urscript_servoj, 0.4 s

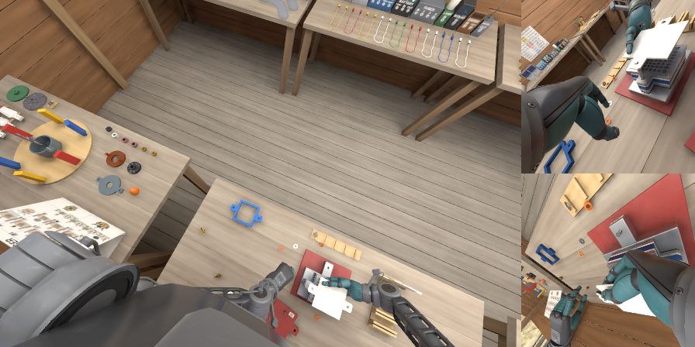R joints 18 59 -85 70 144 -61 28, 174 -276 144, -37 92 13, -3 12 -99, 1, tips 14 38 124, 21 53 126, 4 54 124, -13 53 121. L joints -24 8 -64 95 -48 -51 51, 128 -113 134, 1 0 -100, -88 48 0, 29, tips 15 -16 124, 15 -77 125, 6 -44 74, -10 -41 66. Torso joints 739. Base. Camera 208 24 995, 30 15 -94, 44 -90 0
servoj([0.3110, 1.0254, -1.4833, 1.2162, 2.5124, -1.0692, 0.4805]) # right
rq_move(253) # right
set_thumb([0.014, 0.038, 0.124]) # right
set_index([0.021, 0.053, 0.126]) # right
set_middle([0.004, 0.054, 0.124]) # right
set_ring([-0.013, 0.053, 0.121]) # right
servoj([-0.4227, 0.1338, -1.1188, 1.6618, -0.8318, -0.8941, 0.8859]) # left
rq_move(177) # left
set_thumb([0.015, -0.016, 0.124]) # left
set_index([0.015, -0.077, 0.125]) # left
set_middle([0.006, -0.044, 0.074]) # left
set_ring([-0.010, -0.041, 0.066]) # left
set_torso([0.739])
set_base([0.000, 0.000, 0.0000])

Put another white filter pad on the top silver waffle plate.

servoj([0.4318, 0.9719, -1.5717, 1.1748, 2.3803, -1.1483, 0.5006]) # right
rq_move(255) # right
set_thumb([0.017, 0.048, 0.121]) # right
set_index([0.020, 0.045, 0.123]) # right
set_ring([-0.013, 0.052, 0.121]) # right
servoj([-0.4226, 0.1335, -1.1189, 1.6627, -0.8314, -0.8948, 0.8850]) # left
set_middle([0.006, -0.043, 0.074]) # left
set_base([0.000, 0.000, -0.0003])
